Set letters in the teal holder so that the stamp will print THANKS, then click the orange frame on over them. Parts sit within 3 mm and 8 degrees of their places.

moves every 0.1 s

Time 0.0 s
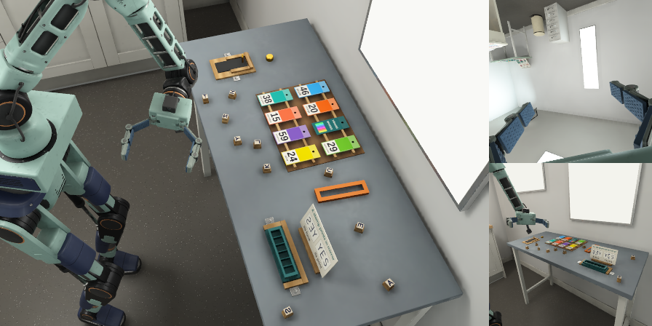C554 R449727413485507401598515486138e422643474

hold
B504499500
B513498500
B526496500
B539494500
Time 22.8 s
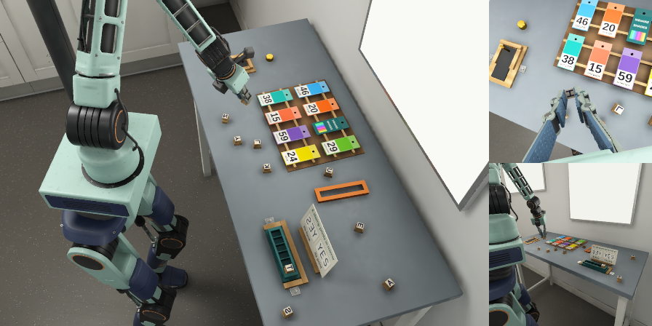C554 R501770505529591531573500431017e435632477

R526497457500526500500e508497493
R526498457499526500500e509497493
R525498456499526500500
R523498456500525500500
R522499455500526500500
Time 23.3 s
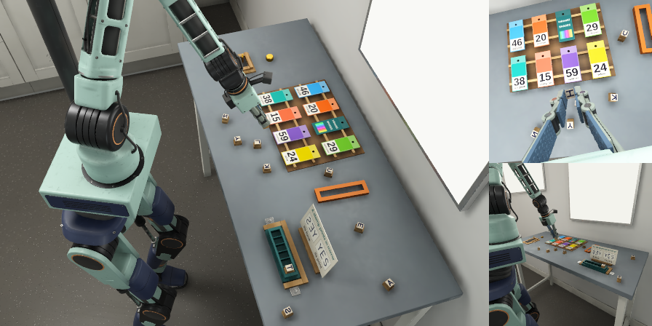C554 R515768480540591514532500405017e441630472

R519499454499526499500
R517499454499525499500
R515499453499525500500
R513500451500526500500
R510500451500525500500
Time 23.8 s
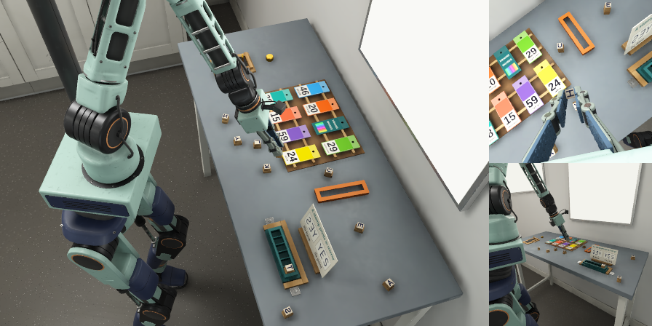C554 R523768454542591493483500401017e451628464

R507500452499525500500
R505500451499526500500
R503501450500526500500e519499480
R501501450500525500500e519500479
R500501450500525500500e519501480
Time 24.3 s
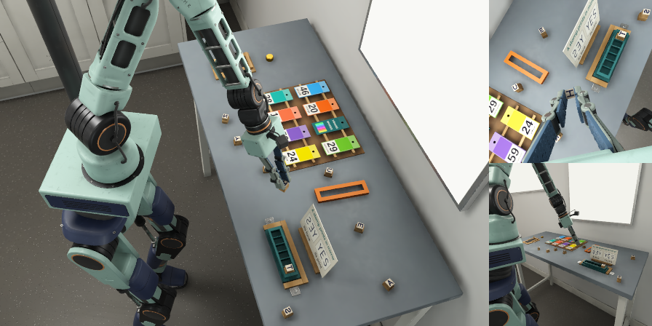C554 R525768426533591474439500421017e461627454

R499502451499526500500e519503481
R499502452499525500500e519505481
R500503452500525500500
R501504453500524500500
R503505455499520500500
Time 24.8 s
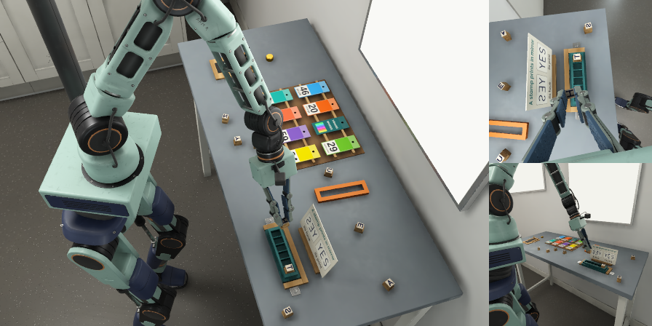C554 R524770402519591463411500454017e471630442

R504507458499515500500
R505510465500509500500
R505513474500505499500
R503515487
R502514497
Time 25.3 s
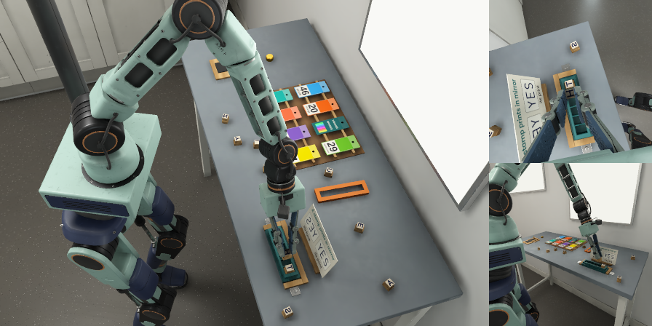C554 R526776383511591459403500474017e481636435

R501508500
R500502500
hold
hold
R500504500
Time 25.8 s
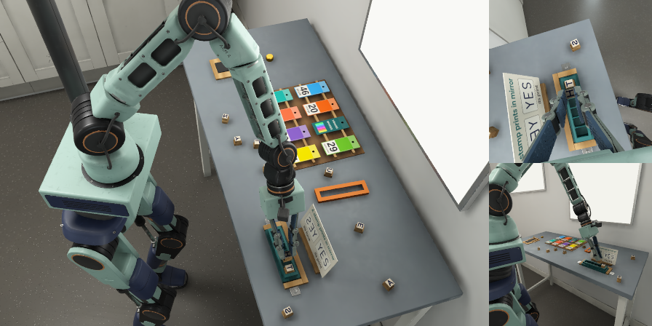C554 R526778383511590459404500474017e483638436

R500507499
R500509499
R501509500
R500508500
R500507500
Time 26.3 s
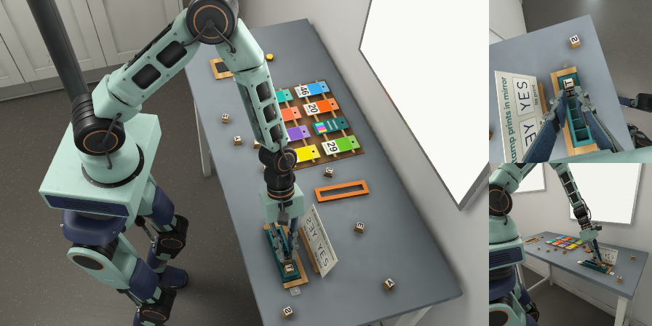C554 R526783383511590459404500474017e486642438

R500506500
R500506500
R500505500
R500503500
R500502500
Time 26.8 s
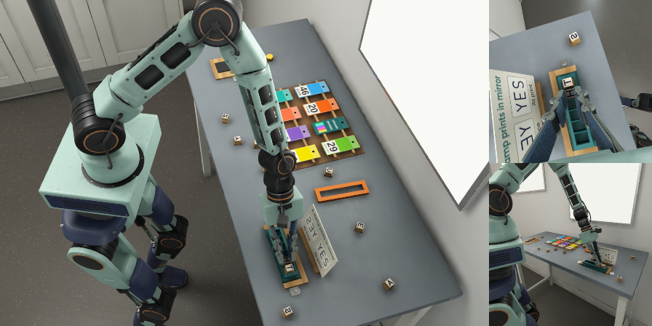C554 R526786383511591459404500474017e488644439

hold
hold
hold
R500500500499500501510
R500500500499500501508
R500500501500500500500
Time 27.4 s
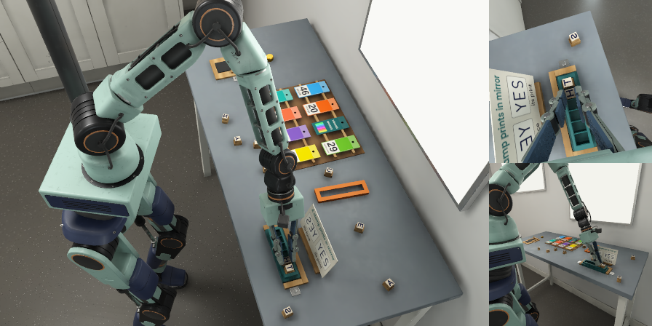C554 R526786383510590458404499474024e488645439

R500500500
R500495500
R500487500
R501477499500497500515
R503470499500493500500
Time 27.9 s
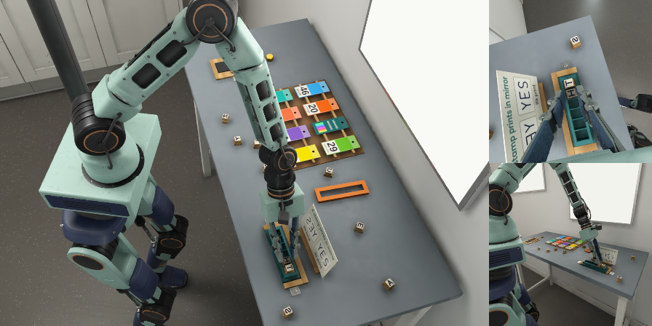C554 R527780383512590459404500472025e484640437

R507469498500488500500
R514471497500481500500
R520476495500477500500
R526481493500476500500
R530485492499476499500
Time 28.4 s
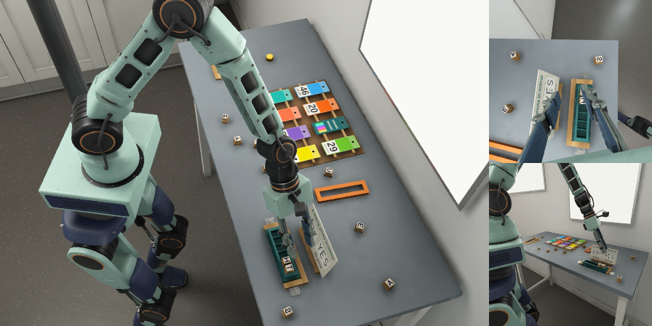C554 R535766380525590465420499440042e474629426

R532490492500476499500
R532493492500475500500
R533495490500475499500
R533497492500475499500
R533499493501475499500
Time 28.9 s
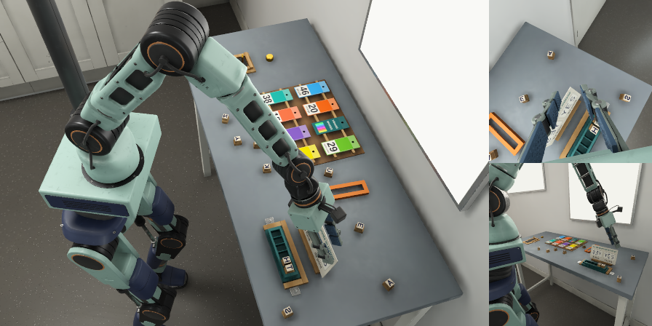C554 R553762375539590479455499411042e472630403

R533500491501475499500
R534501491501475499500e493530433
R534503493501475499500e494538435
R534504492501475498500e496545440
R532506492501475498500e499550449
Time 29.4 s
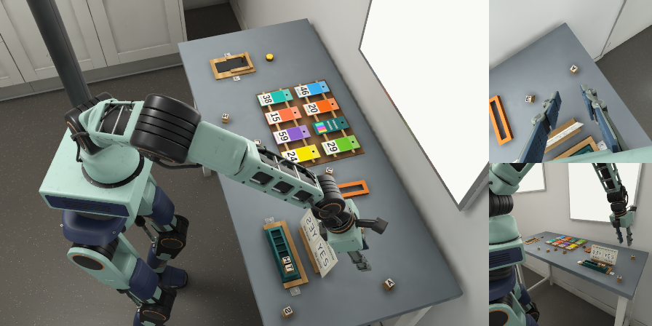C554 R569763371544590498495500400042e469648369

R532508493500474498500e504556458
R530511494500475498500e509558469
R528515494501476499500
R523519495501478499500
R517521497500481498500
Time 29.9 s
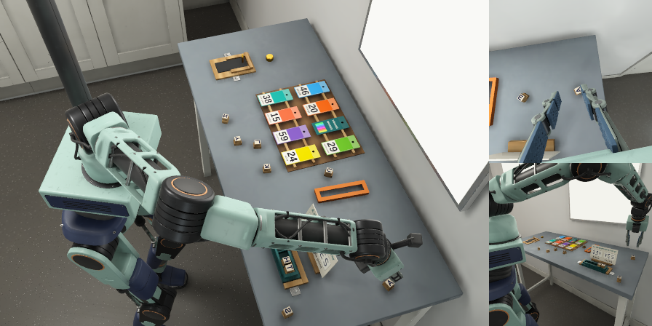C554 R585769366541589519541501409042e475680354

R512522497500485498500
R507525498500490499500
R504524499499495499500
R502518501
R501511500
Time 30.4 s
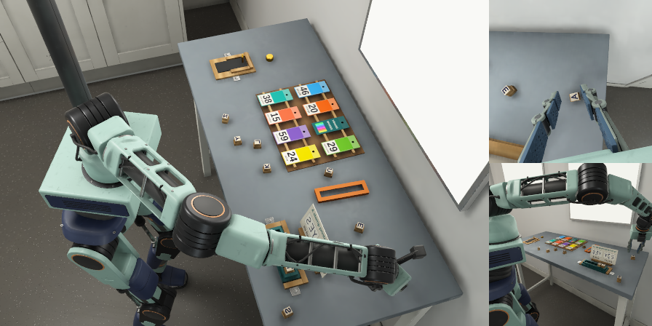C554 R590782365538588527559500419042e480694356

hold
hold
hold
hold
R499504497500501500500
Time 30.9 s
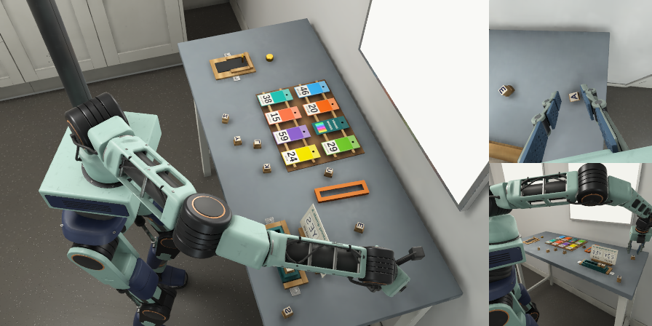C554 R590783365538588527558500419042e480694356

R498508494
R498511495501501500500
R499511498
R500510501
R501507501
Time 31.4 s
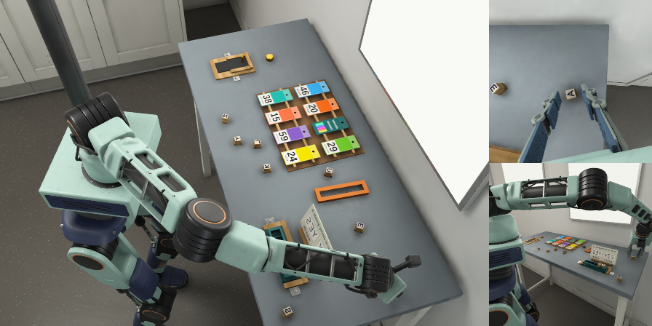C554 R589789363538588527557501418042e480698355

hold
R500501499
R500500500500500500470
hold
hold
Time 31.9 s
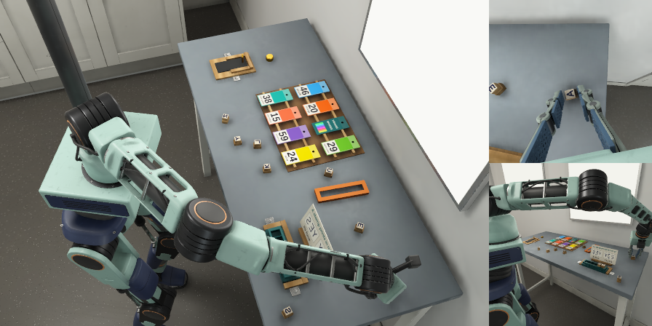C554 R589790363538588527557500418023e481698355

hold
hold
hold
R500499500500500500494
R500497500
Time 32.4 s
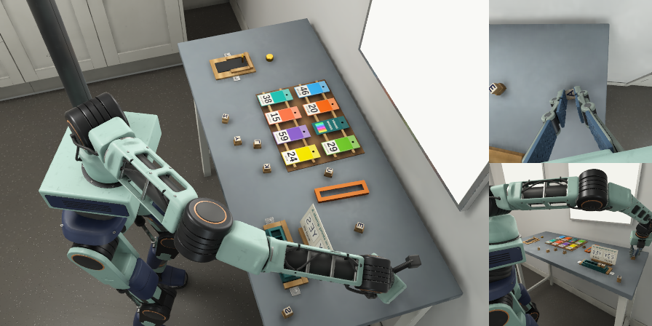C554 R589789363538588527557500418017e480698355

R500493500
R499486500
R499483500
R500489500
R501496500
